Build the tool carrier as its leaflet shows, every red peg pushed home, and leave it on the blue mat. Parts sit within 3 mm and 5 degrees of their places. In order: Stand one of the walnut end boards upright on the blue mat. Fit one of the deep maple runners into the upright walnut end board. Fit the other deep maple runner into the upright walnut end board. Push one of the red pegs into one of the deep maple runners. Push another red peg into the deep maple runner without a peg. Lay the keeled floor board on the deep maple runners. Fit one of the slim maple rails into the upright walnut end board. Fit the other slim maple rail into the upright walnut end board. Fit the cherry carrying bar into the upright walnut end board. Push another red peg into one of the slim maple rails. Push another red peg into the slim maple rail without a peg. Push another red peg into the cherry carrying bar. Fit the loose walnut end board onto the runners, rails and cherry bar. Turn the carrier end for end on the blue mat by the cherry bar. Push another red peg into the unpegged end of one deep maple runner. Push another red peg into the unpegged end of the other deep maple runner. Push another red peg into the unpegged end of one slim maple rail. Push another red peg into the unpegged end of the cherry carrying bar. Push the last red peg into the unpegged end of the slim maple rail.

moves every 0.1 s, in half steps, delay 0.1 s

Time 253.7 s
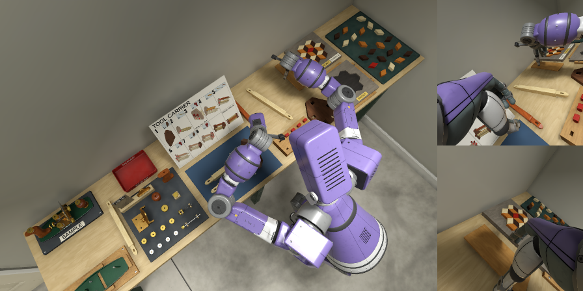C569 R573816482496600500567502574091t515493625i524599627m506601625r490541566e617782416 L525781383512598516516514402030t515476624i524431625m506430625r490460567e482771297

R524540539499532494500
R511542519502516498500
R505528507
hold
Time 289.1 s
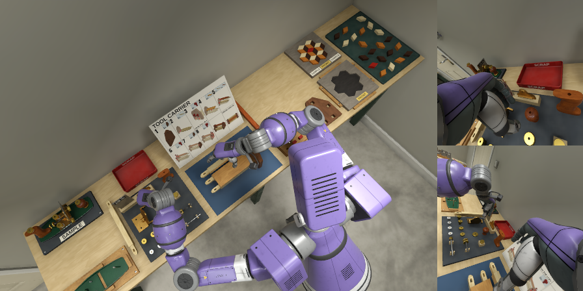C569 R481761334483598487403485517061t515495624i515599625m506544574r490540566e568753374 L405793307502600508599499484033t515477624i524429625m507429625r490460566e451774232

B496537501
B496535500
B496532500
B496530500
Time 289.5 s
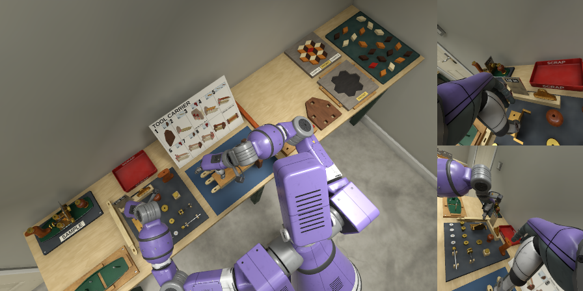C569 R470761323483598488403485517061t515495624i515599625m506544574r490540566e557753363 L394793296503600508599499485033t515477624i524429625m507429625r490460566e440774221

B497528501
B497526501
B497524501
B497521500
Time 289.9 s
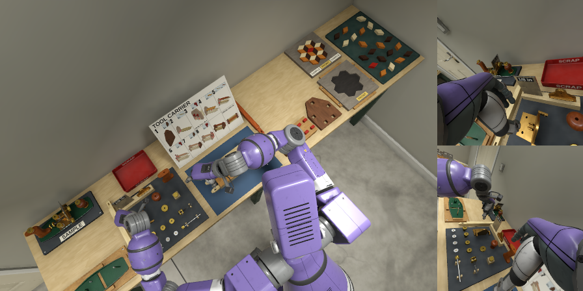C569 R462761315483598487403485516061t515495624i515599625m506544574r490540566e548753355 L387793288502600508599499485033t515477624i524429625m507429625r490460566e431774213

B498519500
B499516500
B499513500
B499509500
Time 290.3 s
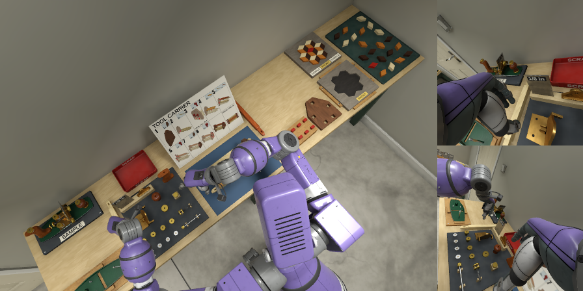C569 R455761308483598488402485516061t515495624i515599625m506544574r490540566e542753349 L380793281502600508599499485033t515477624i524429625m507429625r490460566e425774207

B499506500
B499503500
hold
hold
